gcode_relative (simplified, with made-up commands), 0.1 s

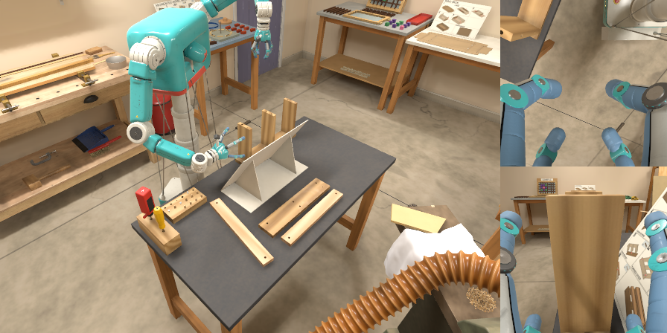R 396 -259 154, 50 87 0, 61 -35 -71, 126, tips 0 -73 123, 73 0 123, 0 72 124, -72 0 124. L 416 156 423, -2 -1 -100, -71 -70 2, 56, tips 0 35 123, 34 0 123, 0 -34 123, -34 0 123. Base. Camera 775 -1403 1033, -20 74 -65, 96 26 1

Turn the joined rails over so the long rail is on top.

T1 G91 G1 X-1.2 Y-0.6 Z0.7
T2 G91 G1 X-0.9 Y-0.6 Z0.5 A0.0 B0.0 C0.0 S55.2
M100 (base) -12.4 2.1 -2.1
